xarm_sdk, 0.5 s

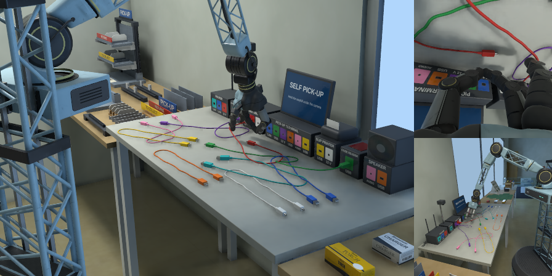R 752 -262 61, 35 -1 -94, 18 98 5, 0, tips 0 -9 174, 30 96 176, 0 6 177, -30 97 175. Base. Camera -932 -1194 705, 78 53 -33, 55 -83 -4
arm.set_servo_cartesian([751.8, -261.7, 61.5, 176.7, 20.4, 168.5])
arm.set_gripper_position(0)
arm.move_thumb(0.0, -9.3, 174.2)
arm.move_index(30.3, 95.7, 175.7)
arm.move_middle(0.0, 6.5, 177.1)
arm.move_ring(-30.3, 97.2, 175.2)
base.move(0.0, 0.0, 0.0)

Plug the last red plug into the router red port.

arm.set_servo_cartesian([752.8, -263.0, 78.6, 176.9, 19.9, 171.6])
arm.move_thumb(0.0, 18.2, 158.7)
arm.move_index(30.3, 95.4, 175.7)
arm.move_middle(0.0, -35.5, 147.9)
arm.move_ring(-30.3, 95.0, 175.8)
